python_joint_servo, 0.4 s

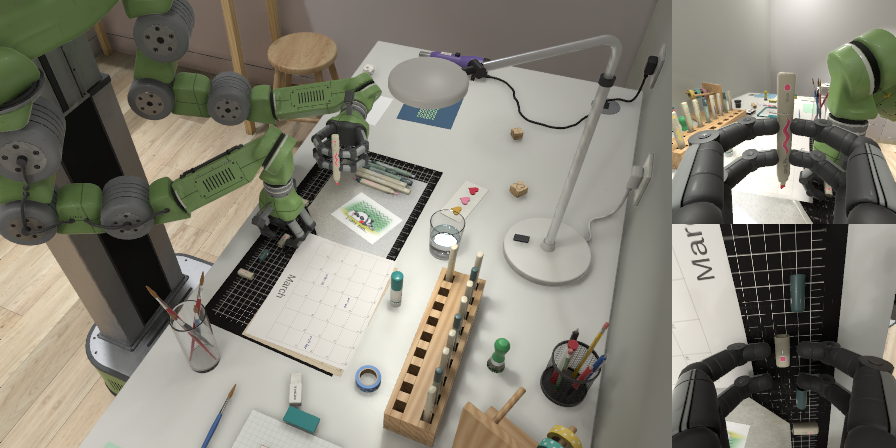R joints -37 -21 85 47 58 -146 -79, 404 48 9, 0 0 -100, -100 9 0, 24, tips 18 -20 130, 18 20 130, -18 21 131, -18 -20 131. L joints 26 -23 90 29 141 -134 57, 495 131 187, 17 -98 0, -98 -17 1, 8, tips 18 12 130, 18 -12 129, -18 -12 130, -18 13 130. Torso joints 533. Base. Camera 887 -674 973, -30 61 -73, 91 41 -4
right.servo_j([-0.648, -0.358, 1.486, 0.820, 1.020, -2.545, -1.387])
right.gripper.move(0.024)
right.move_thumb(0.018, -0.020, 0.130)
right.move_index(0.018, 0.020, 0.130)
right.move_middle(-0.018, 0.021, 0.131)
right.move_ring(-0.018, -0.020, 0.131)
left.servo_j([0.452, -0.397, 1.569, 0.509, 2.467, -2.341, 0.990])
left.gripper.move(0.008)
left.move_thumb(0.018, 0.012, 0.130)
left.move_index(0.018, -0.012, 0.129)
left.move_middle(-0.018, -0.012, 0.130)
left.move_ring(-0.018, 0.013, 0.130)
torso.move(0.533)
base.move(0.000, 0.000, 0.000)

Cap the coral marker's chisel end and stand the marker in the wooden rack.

right.servo_j([-0.645, -0.361, 1.446, 0.854, 0.989, -2.503, -1.414])
right.gripper.move(0.017)
right.move_thumb(0.018, -0.016, 0.130)
right.move_index(0.018, 0.015, 0.130)
right.move_middle(-0.018, 0.016, 0.131)
right.move_ring(-0.018, -0.015, 0.131)
left.servo_j([0.630, -0.585, 1.681, 0.578, 2.602, -2.514, 1.115])
left.gripper.move(0.000)
left.move_thumb(0.018, -0.001, 0.123)
left.move_index(0.018, 0.010, 0.114)
left.move_middle(-0.018, 0.010, 0.116)
left.move_ring(-0.018, -0.011, 0.113)
